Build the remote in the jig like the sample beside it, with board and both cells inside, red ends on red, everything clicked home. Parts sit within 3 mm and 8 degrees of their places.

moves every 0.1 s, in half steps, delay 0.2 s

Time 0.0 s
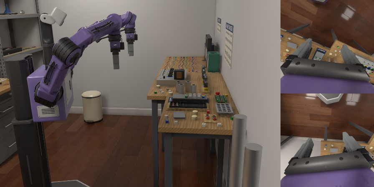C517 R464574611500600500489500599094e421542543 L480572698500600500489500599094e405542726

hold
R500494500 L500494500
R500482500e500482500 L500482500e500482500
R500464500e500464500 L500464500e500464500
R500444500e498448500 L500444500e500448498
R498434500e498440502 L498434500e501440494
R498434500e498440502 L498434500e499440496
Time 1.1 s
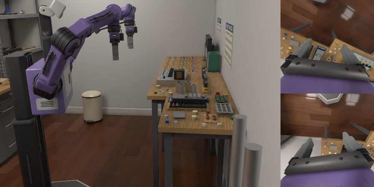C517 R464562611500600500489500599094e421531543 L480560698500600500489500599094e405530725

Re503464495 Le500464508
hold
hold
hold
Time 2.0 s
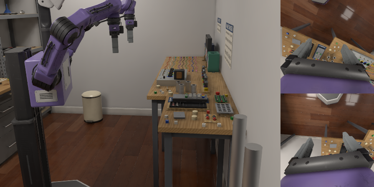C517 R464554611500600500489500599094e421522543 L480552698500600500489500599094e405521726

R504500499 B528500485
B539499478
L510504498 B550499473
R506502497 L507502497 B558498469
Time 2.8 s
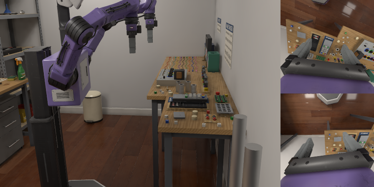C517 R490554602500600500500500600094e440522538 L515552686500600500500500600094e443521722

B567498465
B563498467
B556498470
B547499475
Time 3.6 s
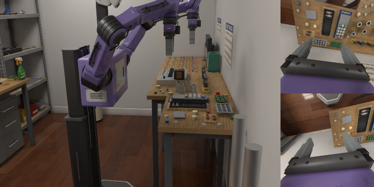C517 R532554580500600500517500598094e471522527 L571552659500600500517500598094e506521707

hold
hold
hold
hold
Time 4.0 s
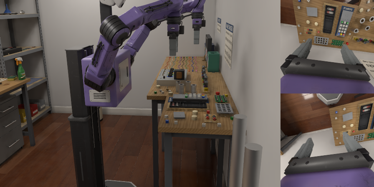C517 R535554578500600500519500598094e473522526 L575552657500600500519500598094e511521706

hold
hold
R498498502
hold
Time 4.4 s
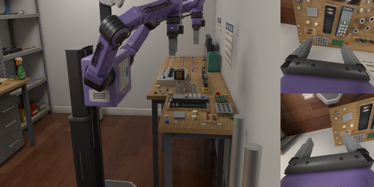C517 R535554578500600500519500598094e473522526 L575552657500600500519500598094e511521706

hold
hold
hold
hold
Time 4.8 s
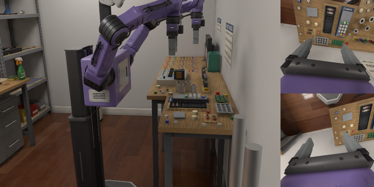C517 R534554578500600500519500598094e473522526 L575552657500600500519500598094e511521706

R494522501500508500460 L500518492500500500468 B500500500
R490548502500518500460 L504540479
R484590503500538500460 L508576460
R478624502500558500470 L514604444e532524496
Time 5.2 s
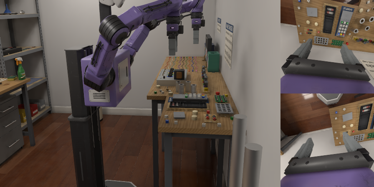C517 R534554578500600500519500598094e473522526 L575552657500600500519500598091e511521706

R472652503500582500500 L515628432e543532490
R468666504500598500500 L516640426e548538483
R465674507502608500500 L518648423e552540472
R465674509502612500500 L517650421498498498500e552542463
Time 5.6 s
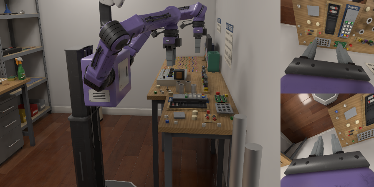C517 R532571579500600499544500590028e474527519 L576566649500600500519500598062e515524705

R465670507502604500500 L517652421e552544455
R467658506502592500500 L517652419e553550447
R471630506500568500500 L517652419e553554439
R479598506502546500500 L517652419e552562433
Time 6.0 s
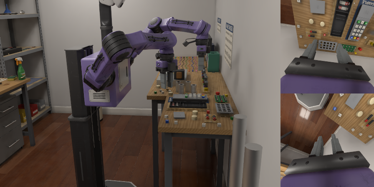C517 R526598580500600500586500551028e477536512 L579589637500600500518500598062e524531700

R486560503500526500500 L515652422e551568427
L515652422e546574422
L515646428500498498500e540578423
L514638434
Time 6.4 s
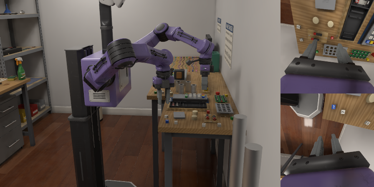C517 R523616580500600500598500522028e480542511 L582613625500600500518500598062e532540690

L511616453
L506588470
L503554485
hold
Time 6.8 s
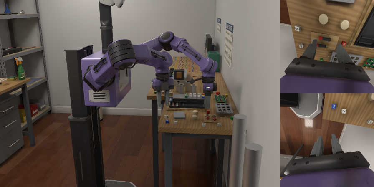C517 R522617580500600500598500520028e481542511 L584635614500600500517500599062e537552678

hold
hold
hold
L500506502
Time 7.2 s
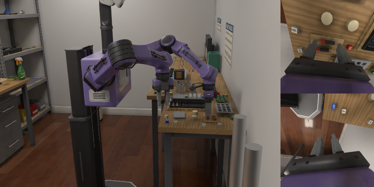C517 R522617580500600500598500520028e481542511 L585641613500600500517500599062e538555675

L500512502
L500520502
L500522502
L500520500
L500516500500498500500
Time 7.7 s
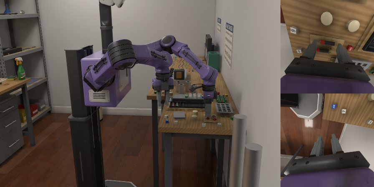C517 R522617580500600500598500520028e481542511 L585643613500600500517500599062e539556675

L500512500
L500506500500500500460
L500502500500500500460
L500500500500500500460
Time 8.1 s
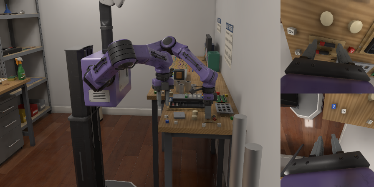C517 R522617580500600500598500520028e481542511 L585646613500600500516500599062e539557675

L500500500500500500490
L500496500500500500490
L498482502500500500490
L497464507e497482517
L486450521
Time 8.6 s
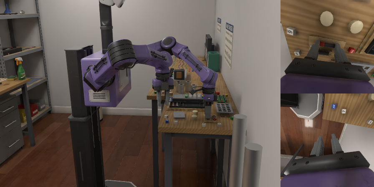C517 R522617580500600500598500520028e481542511 L585646613500600500516500599047e539557674

L473448540
L454458568
L436472592
L419486618e466444621
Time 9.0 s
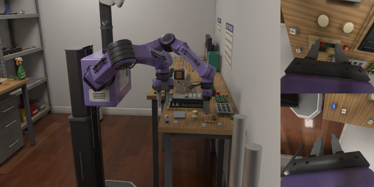C517 R522617580500600500598500520028e481542511 L583639616501600500516500599047e538553679

L406494634e457452637
L398500646e447462645
L396502648e436472645
L397506642e429482638
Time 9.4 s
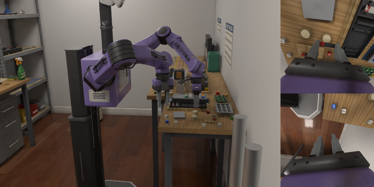C517 R522617580500600500598500520028e481542510 L571637634501600500516500599047e533544696

L405508630e425496629
L422514603
L443520572
L465518541
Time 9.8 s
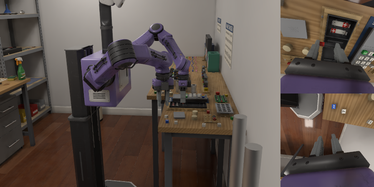C517 R522617580500600500598500520028e481542510 L555637656501600499516500599047e523540718

hold
L493504507
R500500500
hold
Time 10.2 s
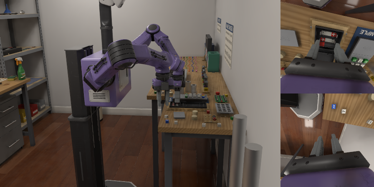C517 R522617580500600500598500520028e481542511 L550640663500600500516500599047e517541727

hold
L498504500
L496506501
L496512501
L496518501
L498522500
